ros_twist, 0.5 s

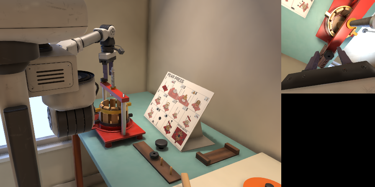R 575 549 1036, 0 1 -100, -73 -68 -1, 58. Base. Camera 106 -592 1349, 48 82 -32, 87 -50 2

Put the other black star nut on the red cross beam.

twist: {linear: {x: 0.119, y: -0.254, z: -0.049}, angular: {x: -0.01, y: -0.02, z: 1.12}}
gripper: {position: 0.058}
cmd_vel: {linear: {x: 0.000, y: 0.000}, angular: {z: 0.000}}
